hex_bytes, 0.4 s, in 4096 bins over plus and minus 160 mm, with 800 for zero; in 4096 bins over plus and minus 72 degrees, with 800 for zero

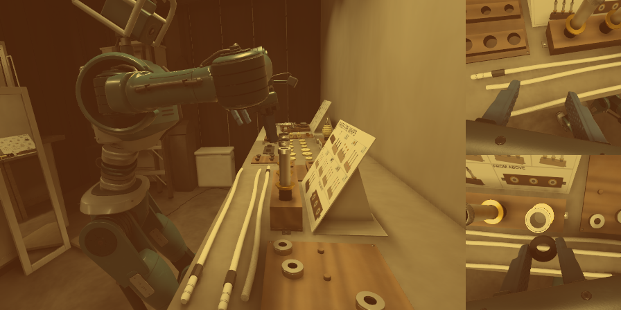R 102 127 754, 18 98 2, 12 0 -99, 32. L 40 124 1164, 41 87 -27, -53 -1 -85, 60. Base. Camera 388, -2 23 97, 100 7 0

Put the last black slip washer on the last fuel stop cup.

80C7E3804800800800FF880080080080080080073E800800800
